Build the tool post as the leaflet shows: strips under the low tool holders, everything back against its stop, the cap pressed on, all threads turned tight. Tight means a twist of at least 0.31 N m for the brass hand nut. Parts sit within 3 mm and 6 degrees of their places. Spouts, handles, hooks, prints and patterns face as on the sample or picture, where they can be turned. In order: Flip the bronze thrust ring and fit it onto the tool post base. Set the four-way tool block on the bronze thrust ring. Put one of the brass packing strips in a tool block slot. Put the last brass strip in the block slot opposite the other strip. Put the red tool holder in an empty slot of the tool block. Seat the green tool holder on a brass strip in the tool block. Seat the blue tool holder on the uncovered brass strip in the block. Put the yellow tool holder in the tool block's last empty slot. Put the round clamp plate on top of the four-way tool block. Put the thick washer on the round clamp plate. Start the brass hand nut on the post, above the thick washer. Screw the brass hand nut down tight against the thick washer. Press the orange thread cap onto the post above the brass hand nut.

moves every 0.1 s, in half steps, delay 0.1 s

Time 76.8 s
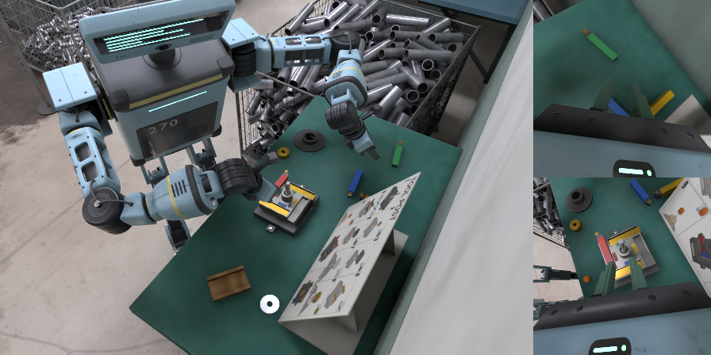C550 R504712421547576545569500428025e403688385 L584720462561579508514499401033e562672534

R485488399500532500500 L549518538499450502500
R485490399500530500500 L547518537499450502500
R486490408500528500500e471482487 L547516537498450501500
R488494423500524500500 L546516535498452501500
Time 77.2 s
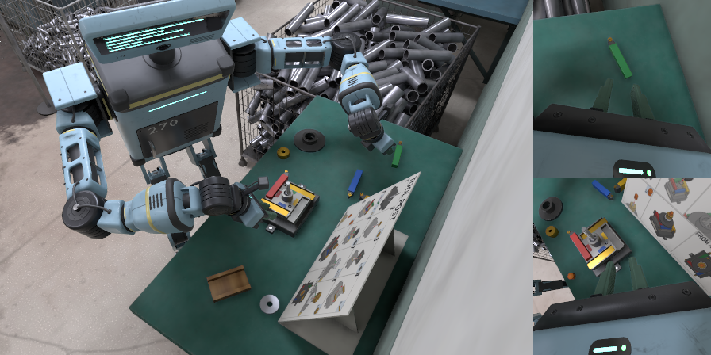C550 R500709395557576531548500412025e394686382 L596725471550580532554500416033e562674530

R490504445500518500500 L545518537498452501500
R494516465498512499500 L545518537498452501500
R497522482 L541516531498456501500
R500520494 L534516525498462501500
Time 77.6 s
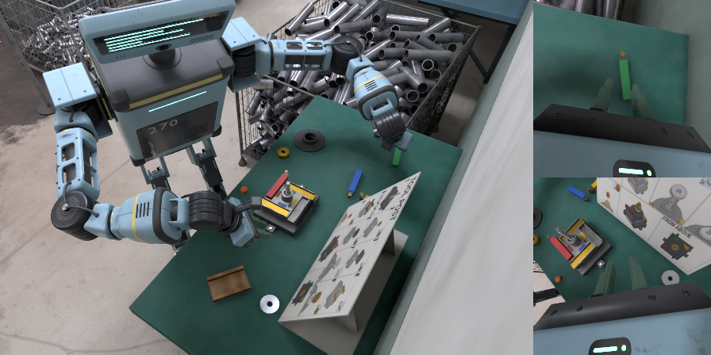C550 R497710383561576523535500406025e389685380 L606729479534582546581499441033e563676526

R500512500 L526520518500472500500
L517524513500480500500
L508524507
R500502500 L503522503
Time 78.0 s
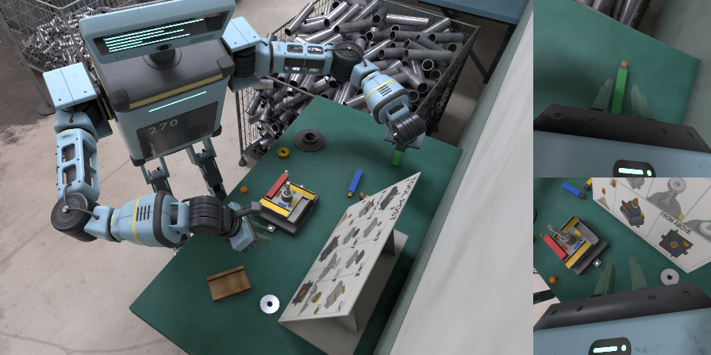C550 R497713382561576522534500406025e389686380 L612734483522582552592500462033e563678521

L500514500
hold
hold
hold
